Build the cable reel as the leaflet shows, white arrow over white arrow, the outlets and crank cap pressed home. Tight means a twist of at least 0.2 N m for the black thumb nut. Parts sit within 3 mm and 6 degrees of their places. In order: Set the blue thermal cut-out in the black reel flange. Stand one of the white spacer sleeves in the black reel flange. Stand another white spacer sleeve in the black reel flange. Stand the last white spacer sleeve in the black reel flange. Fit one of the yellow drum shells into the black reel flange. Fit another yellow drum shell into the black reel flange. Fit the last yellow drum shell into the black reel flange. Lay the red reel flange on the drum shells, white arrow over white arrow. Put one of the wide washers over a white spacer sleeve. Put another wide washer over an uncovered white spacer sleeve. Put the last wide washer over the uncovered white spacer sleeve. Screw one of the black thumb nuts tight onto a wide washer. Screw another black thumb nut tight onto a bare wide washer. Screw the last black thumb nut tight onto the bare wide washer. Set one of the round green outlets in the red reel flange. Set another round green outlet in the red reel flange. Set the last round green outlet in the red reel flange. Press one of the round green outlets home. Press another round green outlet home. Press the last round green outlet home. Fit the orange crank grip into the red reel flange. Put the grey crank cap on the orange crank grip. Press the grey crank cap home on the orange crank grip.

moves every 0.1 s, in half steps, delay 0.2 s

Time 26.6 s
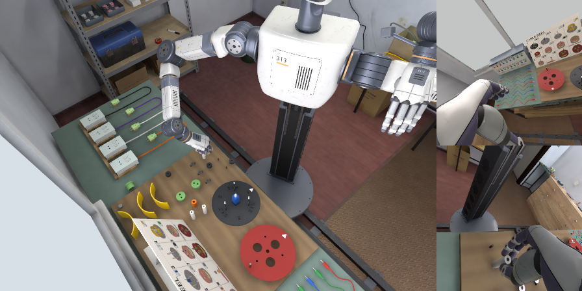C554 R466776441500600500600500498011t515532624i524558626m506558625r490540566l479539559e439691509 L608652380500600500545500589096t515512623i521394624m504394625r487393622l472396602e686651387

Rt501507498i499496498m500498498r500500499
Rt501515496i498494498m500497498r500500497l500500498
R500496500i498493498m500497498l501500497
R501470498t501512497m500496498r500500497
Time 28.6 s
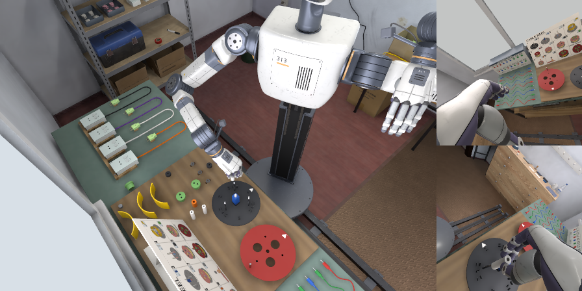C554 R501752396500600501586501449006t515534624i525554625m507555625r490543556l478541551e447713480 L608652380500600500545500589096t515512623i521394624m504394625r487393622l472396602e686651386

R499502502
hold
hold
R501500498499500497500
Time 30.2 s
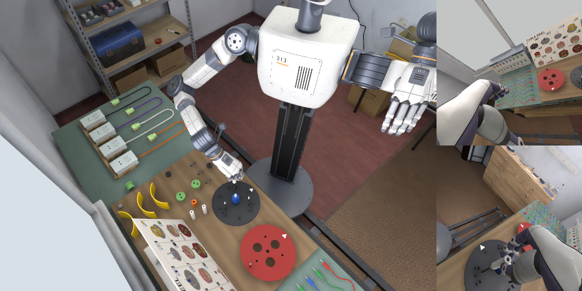C554 R501754395504600501586497448006t515534624i525554625m507555625r490543556l478541551e448714480 L608652380500600500545500589096t515512623i521394624m504394625r487393622l472396602e686651387

R500508500
hold
hold
hold
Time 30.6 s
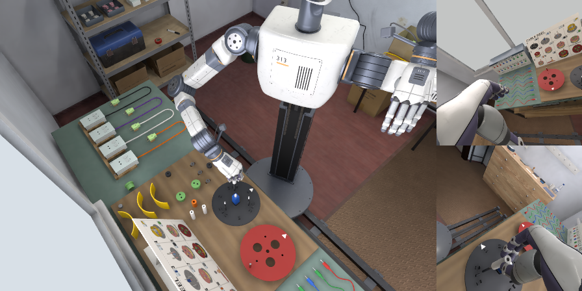C554 R501755395504600501586497448006t515534624i525554625m507555625r490543556l478541551e448714480 L608652380500600500545500589096t515512623i521394624m504394625r487393622l472396602e686651387

R500514500
R500530500
R500548500
R500560500
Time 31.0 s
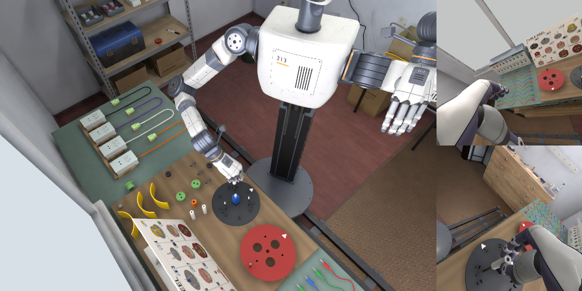C554 R501758395504600501586497448006t515534624i525554625m507555625r490543556l478541551e449714480 L608652380500600500545500589096t515512623i521394624m504394625r487393622l472396602e686651387

R500560500
R500554500
R500540500
R500526500
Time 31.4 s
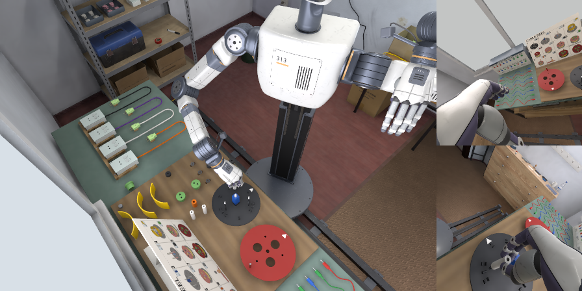C554 R501769395504600501586497448006t515534624i525554625m507555625r490543556l478541551e452717481 L608652380500600500545500589096t515512623i521394624m504394625r487393622l472396602e686651387

R500512500
Rt504516494
hold
hold
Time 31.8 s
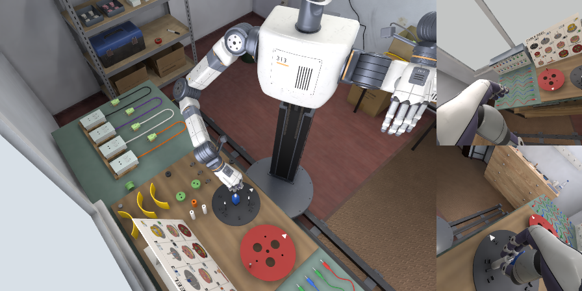C554 R501774395504600501586497448006t515534624i525554625m507555625r490543556l478541551e453719482 L608652380500600500545500589096t515512623i521394624m504394625r487393622l472396602e686651387

Rt501508498i498495499m499497499
Rt499500500i500499500m500501500
Rt499498500i500502500m500502500
Rt500496500i500504499m501504500
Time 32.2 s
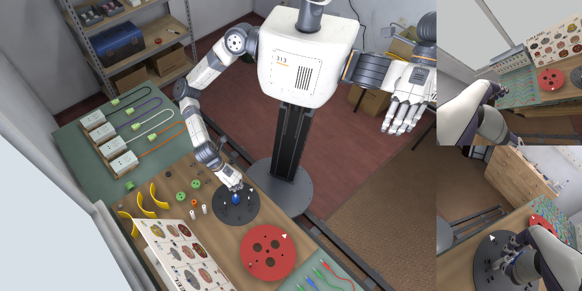C554 R501774395504600501586497448007t516533624i525555626m506555625r490543556l478541551e453719482 L608652380500600500545500589096t515512623i521394624m504394625r487393622l472396602e686651387

Rt500492500i501513500m500511500r500499502l500499501
R500494500i499512499m500511500r500497503l500498505
R498468499t499498500i499507500m500507500r500498506l500499504
R493438496500502500500i499501500m500502500r500499504
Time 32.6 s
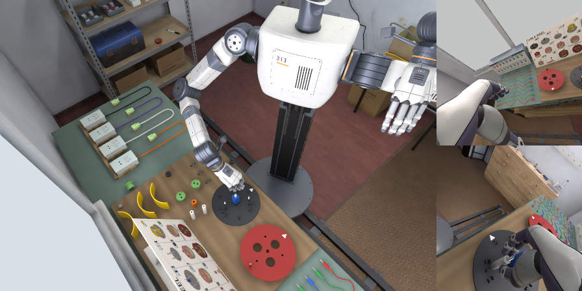C554 R501774395504600501586497448022t516527624i525564626m507563625r490542557l478541552e453719482 L608652380500600500545500589096t515512623i521394624m504394625r487393622l472396602e686651387

R474422481500508500500l501500502
R453428465501514503500t500499500i500501500m500501500r500500502
R431454449501522503500t500499500l500500502
R417486437501526503500r500500502l500500502
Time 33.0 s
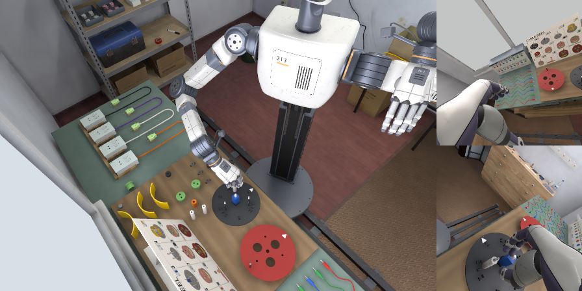C554 R497761392504600500583497445026t515526624i524567625m507567625r490540562l479540556e450716481 L608652380500600500545500589096t515512623i521394624m504394625r487393622l472396602e686651387

R410504433501528503500r500500502
R413512435500528504500r500500502l500500502
R422528443500524504500r500500502
R438544456501520503500
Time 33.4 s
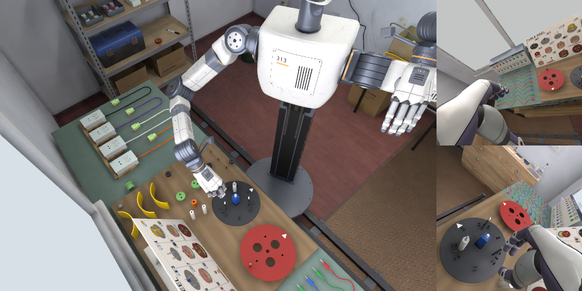C554 R480758379502600500572499430028t515525624i524569625m507568625r490540565l478540558e448713475 L608652380500600500545500589096t515512623i521394624m504394625r487393622l472396602e686651387

R464552475499512502500l501499501
R485552490
R497536498
hold
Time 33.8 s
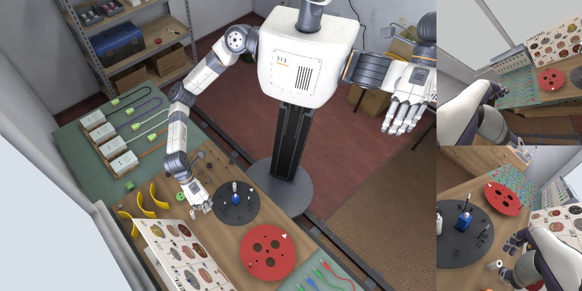C554 R469767371501600500563500422028t515525624i524569625m507568625r490540566l479539560e450714469 L608652380500600500545500589096t515512623i521394624m504394625r487393622l472396602e686651387

hold
R502500501
hold
hold
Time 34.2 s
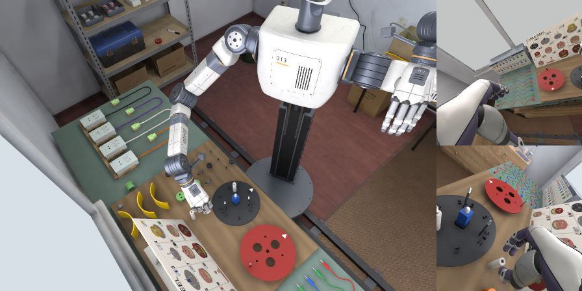C554 R469770371500600500563500422028t515525624i524569625m507568625r491540566l479539560e451716469 L608652380500600500545500589096t515512623i521394624m504394625r487393622l472396602e686651387

R500510500
R500520500t500504500i499495500m500495500
R500526500
R500524500t500504500i500494500m500495500
R500516500t500504500i500495500m500495500
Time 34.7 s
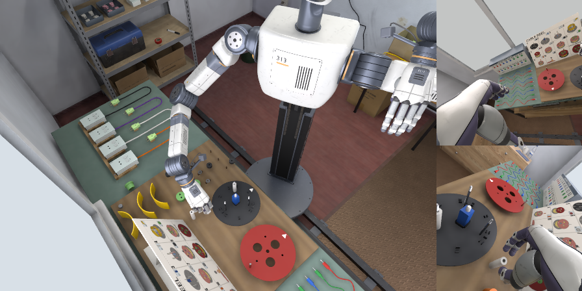C554 R469772371500600500563500422026t515526624i524567626m507567625r491540566l479539560e451716469 L608652380500600500545500589096t515512623i521394624m504394625r487393622l472396602e686651387

Ri500495500m500495500
Rt500503500i500494500m500495500
Rt500504500i500494500m500495500
R500500500t500504500i500494500m500495500
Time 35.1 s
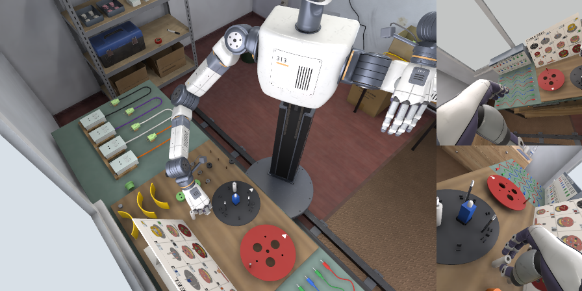C554 R469776371500600500563500422014t515531624i524560626m507560625r491540566l479539560e453717469 L608652380500600500545500589096t515512623i521394624m504394625r487393622l472396602e686651387

Rt500501500i500498500m499499500
Rt501507498i499496498m499497498r500500499l500500499
Rt502514496i498494497m499495497r500500497l500500497
Rt502518493i498491496m500493496
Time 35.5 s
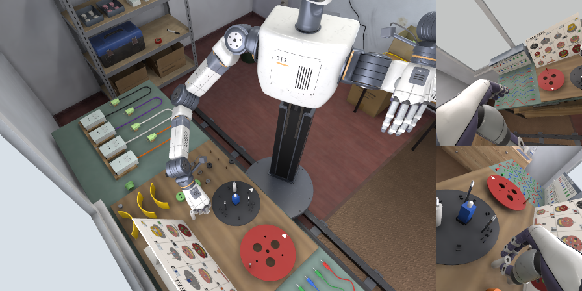C554 R469776371500600500563500422009t515532625i524556626m507556626r491540566l479539560e452717469 L608652380500600500545500589096t515512623i521394624m504394625r487393622l472396602e686651387

R500496500t502517494r500500497l501500497
R500474500i498490496m500492496r500500497l501501497
R500446500502502501500
R504422500m499492497r499500497l500500498
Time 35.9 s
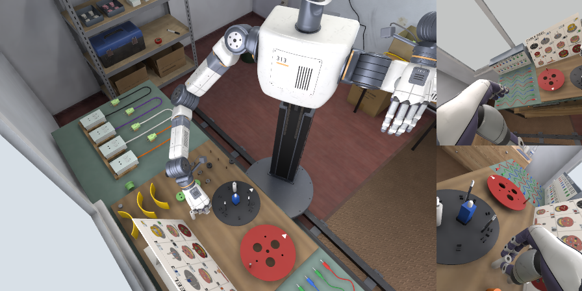C554 R469775371500600500563500422006t515535624i524556626m507556625r491540563l479539557e452717469 L608652380500600500545500589096t515512623i521394624m504394625r487393622l472396602e686651387

R514408500500504500500r499500497l500500498
R537412502500508500500
R560430503500512500500r500501498l500501498
R581454504500518500500
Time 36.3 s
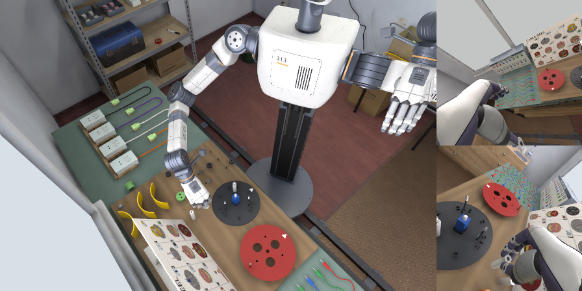C554 R470760371500600500562500421006t515535624i525555625m506555625r490540559l479539554e449713470 L608652380500600500545500589096t515512623i521394624m504394625r487393622l472396602e686651387

R589476502501520498500
R570502502501516498500r500501499l500501499
R542518501500510500500
R518516502
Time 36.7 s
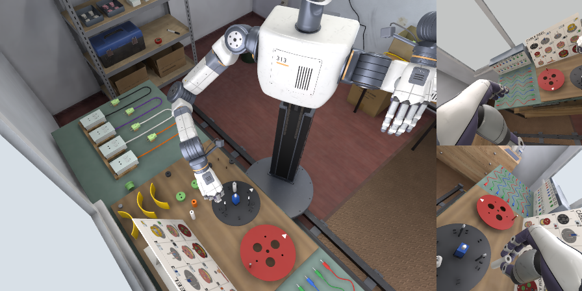C554 R485750372500600500552500415006t515535624i524555625m506555625r490541557l479540552e450715469 L608652380500600500545500589096t515512623i521394624m504394625r487393622l472396602e686651387

Ri497490496r500501499
hold
hold
hold
